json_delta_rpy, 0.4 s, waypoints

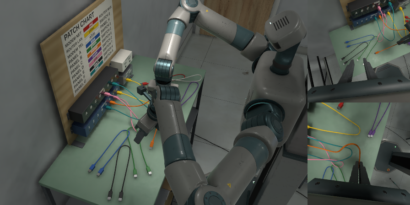R 486 39 119, 1 -9 -100, -100 -9 0, 4. L 473 337 259, 35 -10 -93, -26 -96 1, 36. Base. Camera 211 977 1054, 24 -70 -67, -94 -34 2

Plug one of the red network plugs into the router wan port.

{"right": {"position": {"x": -15.8, "y": -41.9, "z": -56.9}, "rotation": {"roll": 0.0, "pitch": 0.0, "yaw": -3.0}, "grip": 0.00}, "left": {"position": {"x": 0.2, "y": 0.3, "z": -0.2}, "rotation": {"roll": 0.1, "pitch": 0.0, "yaw": 0.0}}, "base": {"forward": 0.1, "left": 0.0, "turn_left": 0.0}}
